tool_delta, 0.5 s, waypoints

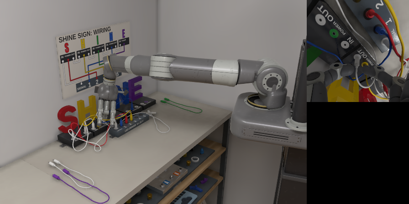R -254 732 1528, -20 98 -4, 19 0 -98, 18, tips 0 -22 158, 30 124 157, 0 19 160, -30 125 156. Base. Camera 804, 0 40 92, 100 1 0

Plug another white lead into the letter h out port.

R500498501500500500489t500505500i500500500m500493500r500501499 B500500500
